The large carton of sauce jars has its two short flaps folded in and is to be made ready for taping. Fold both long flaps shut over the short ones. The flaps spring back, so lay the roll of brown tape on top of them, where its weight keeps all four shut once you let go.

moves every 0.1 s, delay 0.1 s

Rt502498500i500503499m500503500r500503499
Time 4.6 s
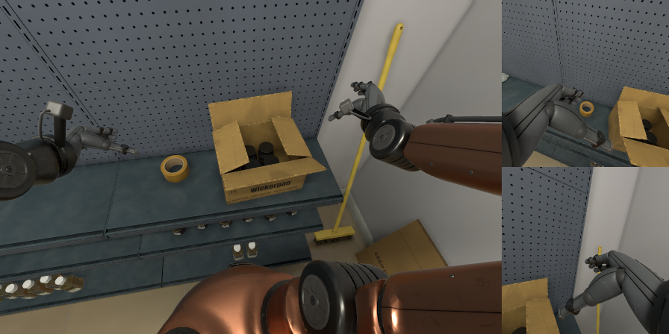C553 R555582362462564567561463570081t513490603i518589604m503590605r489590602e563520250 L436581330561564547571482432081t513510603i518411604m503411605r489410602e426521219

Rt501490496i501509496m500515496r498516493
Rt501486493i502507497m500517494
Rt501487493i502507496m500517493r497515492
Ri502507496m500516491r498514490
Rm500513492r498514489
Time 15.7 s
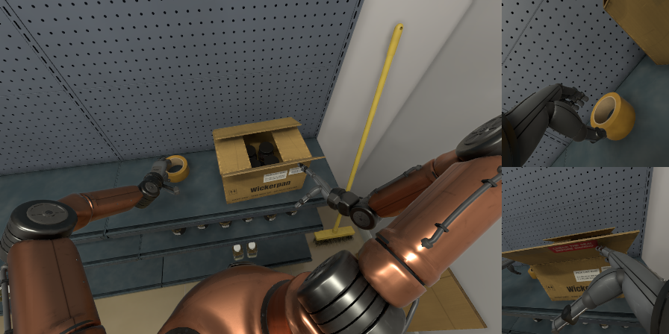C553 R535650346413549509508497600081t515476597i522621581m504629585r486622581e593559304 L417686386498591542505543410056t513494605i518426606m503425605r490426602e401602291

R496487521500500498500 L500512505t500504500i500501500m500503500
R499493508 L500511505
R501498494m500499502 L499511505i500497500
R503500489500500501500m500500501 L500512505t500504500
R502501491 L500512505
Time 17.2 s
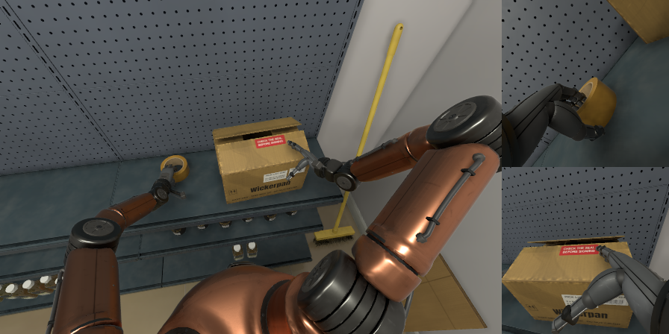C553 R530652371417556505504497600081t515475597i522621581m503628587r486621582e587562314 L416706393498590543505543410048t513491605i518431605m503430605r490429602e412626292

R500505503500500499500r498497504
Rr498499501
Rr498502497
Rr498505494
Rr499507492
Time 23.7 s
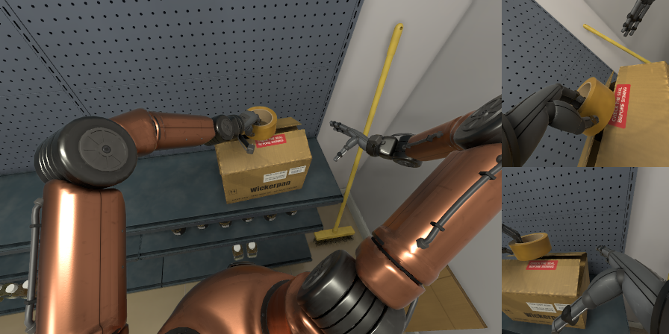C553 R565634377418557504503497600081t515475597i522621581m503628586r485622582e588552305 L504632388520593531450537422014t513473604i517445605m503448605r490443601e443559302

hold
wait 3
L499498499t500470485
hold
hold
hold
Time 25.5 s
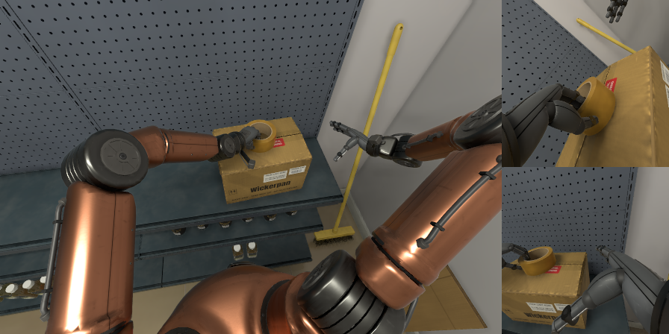C553 R565634377418557504503497600081t515475596i522621581m503628586r485622582e588552305 L505648388520593532450538422014t513473604i517445605m503447605r490443601e442570306

L500505499
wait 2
L500501499t499484494i501509497m500506497r500502500
Lt500501500i500501500m500501500r500501500
Lt500502500i500498500m500498500r500498500
Lt500504500i499496500m500496500r500496500
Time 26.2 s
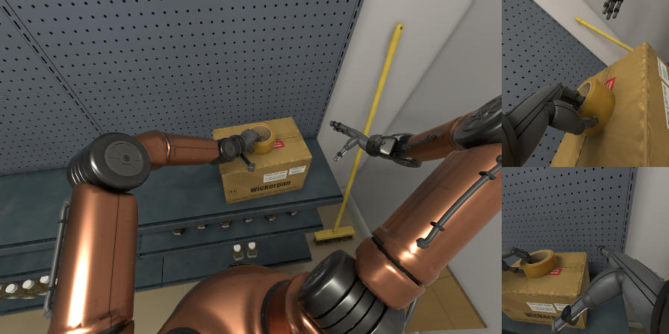C553 R565634377418557504503497600081t515475596i522621581m503628586r485622582e588552305 L505651388521593532450538422017t513474604i517444605m503446606r490442602e442572307

Lt500511500i500489500m500489500r500492500
Lt500514500i501486500m500488500r500488500
Lt500510500i501492500m500492499r500494500
Lt500504500i501500500r500500501
Lr500503500
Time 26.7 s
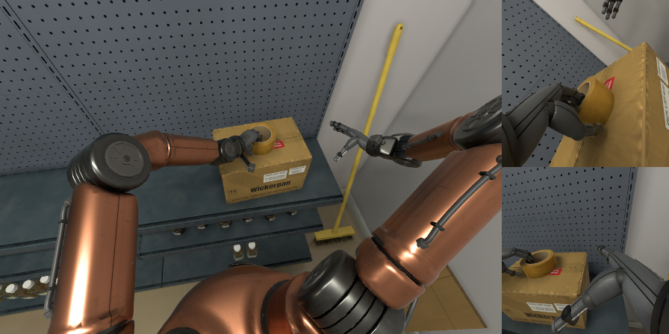C553 R565634377418557504503497600081t515475596i522621581m503628586r485622582e588552305 L505651387521593532450538422042t513487604i517431605m503434605r490432602e442572307

Li500503500r500502500
hold
Li500501500
L500499500
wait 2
L500498500
L499495499
L499491498
L498485497
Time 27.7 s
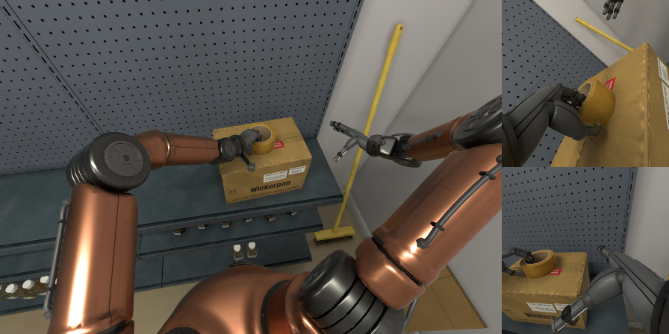C553 R565634377418557504503497600081t515475596i522621581m503628586r485622582e588552305 L505650388521593532450538422040t513487604i517435605m503434605r490434602e442572307

L498478496
L495474493
L490474488
L483474482
L477474476e473475479
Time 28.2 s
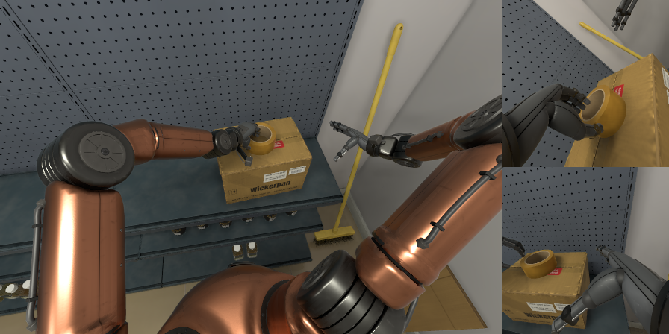C553 R565634377418557504503497600081t515475596i522621581m503628586r485622582e588552305 L502639384520593532450538422040t513487604i517435605m503434605r490434602e440561302

L474476473e471476476
L475478473
L481482479
L488488487
L494494494
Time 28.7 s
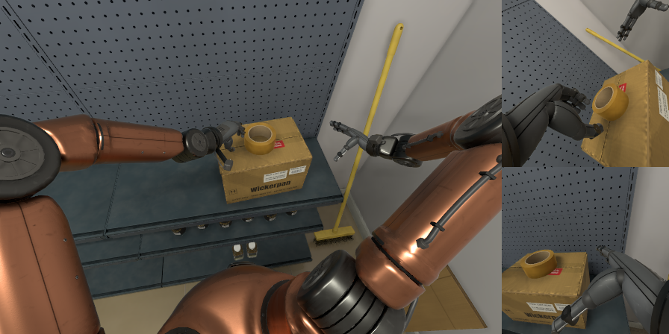C553 R565634377418557504503497600081t515475596i522621581m503628586r485622582e588552305 L489626371520592532450538422040t513487604i517435605m503434605r490434602e427548290

L498498498
hold
hold
hold
hold
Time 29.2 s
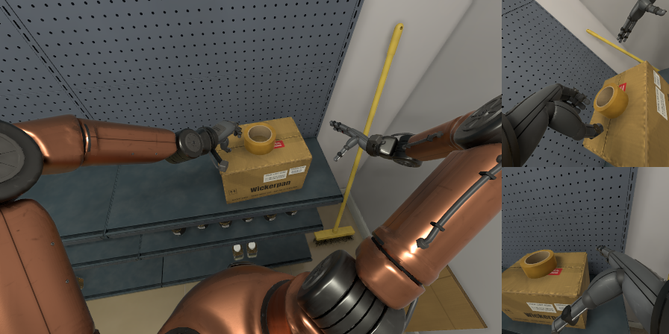C553 R565634377418557504503497600081t515475596i522621581m503628586r485622582e588552305 L488625369520593532450538422040t513487604i517435605m503434605r490434602e425547288

hold
hold
hold
hold
hold
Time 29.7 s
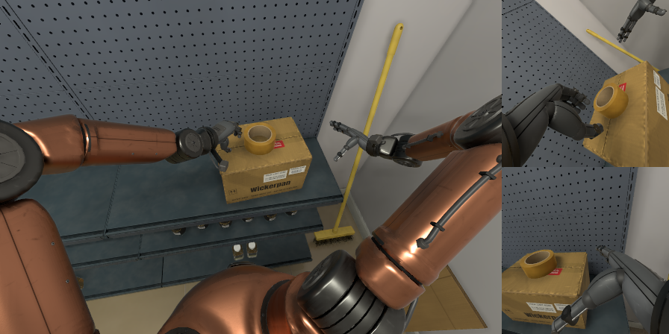C553 R565634377418557504503497600081t515475596i522621581m503628586r485622582e588552305 L488625369520593532450538422040t513487604i517435605m503434605r490434602e425547288

done
